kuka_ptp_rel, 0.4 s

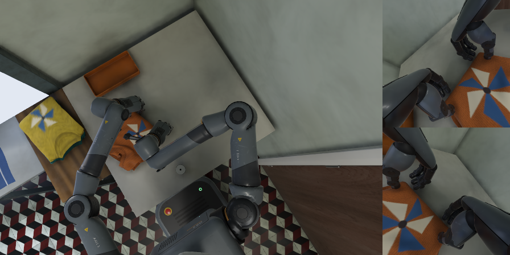R joints 84 55 -95 125 70 -92 153, 485 -113 814, -8 16 -98, 43 -89 -18, 28, tips 17 25 124, 26 69 124, 6 69 125, -15 70 121. L joints 81 21 -74 61 103 -64 -43, 624 -74 816, 1 17 -98, 5 98 18, 28, tips 17 -25 124, 26 -69 125, 6 -69 125, -15 -69 121. Torso joints 559. Base. Camera 295 -159 2049, 11 -7 -99, -56 -83 0

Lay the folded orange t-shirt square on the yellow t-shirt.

R: PTP_REL {A1 -0.71, A2 -0.40, A3 -0.54, A4 -0.45, A5 -0.97, A6 0.48, A7 0.18}
L: PTP_REL {A1 -0.61, A2 -0.13, A3 -0.31, A4 0.30, A5 -0.53, A6 0.71, A7 0.39}
